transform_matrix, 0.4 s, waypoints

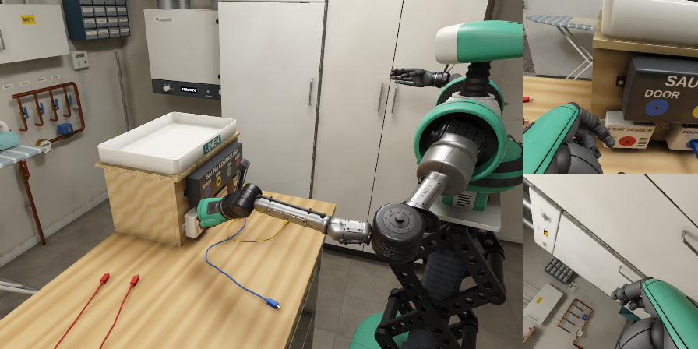R 312 -508 1281, 85 53 -2, 53 -85 -2, 96, tips 15 -12 123, 21 106 124, 4 106 125, -13 107 122, -28 104 102. L 571 440 995, 30 -60 -74, -90 -44 0, 19, tips 15 -23 124, 15 -71 125, 6 -43 74, -10 -40 66, -21 -39 60. Base. Camera 18 1137 1540, 45 -78 -43, -86 -51 1
right matrix: 0.025 0.532 0.846 0.312 -0.008 -0.846 0.533 -0.508 1.000 -0.020 -0.017 1.281; gripper: 0.096; thumb: 0.015 -0.012 0.123; index: 0.021 0.106 0.124; middle: 0.004 0.106 0.125; ring: -0.013 0.107 0.122; little: -0.028 0.104 0.102
left matrix: 0.326 -0.898 0.296 0.571 -0.666 -0.440 -0.602 0.440 0.671 -0.001 -0.741 0.995; gripper: 0.019; thumb: 0.015 -0.023 0.124; index: 0.015 -0.071 0.125; middle: 0.006 -0.043 0.074; ring: -0.010 -0.040 0.066; little: -0.021 -0.039 0.060
base: 0.000 0.000 0.000

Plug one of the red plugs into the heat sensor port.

right matrix: 0.025 0.532 0.846 0.311 -0.006 -0.847 0.532 -0.506 1.000 -0.019 -0.018 1.282
left matrix: 0.325 -0.898 0.296 0.570 -0.664 -0.440 -0.604 0.441 0.673 0.000 -0.740 0.995; little: -0.021 -0.039 0.059
base: -0.004 0.087 0.001
